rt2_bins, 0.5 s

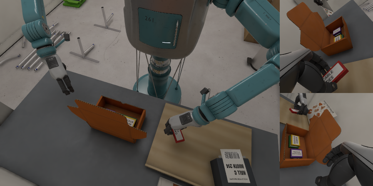R 537 -260 964, 7 7 -100, 71 70 10, 40, tips 15 19 124, 21 74 125, 4 74 125. L 535 202 867, 0 0 -100, -51 86 0, 30, tips 16 -22 124, 21 -67 125, 4 -66 126. Base. Camera 784 156 1499, -49 -20 -85, -34 94 -3

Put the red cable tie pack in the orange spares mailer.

0 128 128 128 128 128 128 149 128 128 128 128 128 128 128 128 128 119 91 133 129 129 200 215 128 128 128 128 128 128 128 128 128 128 128 128
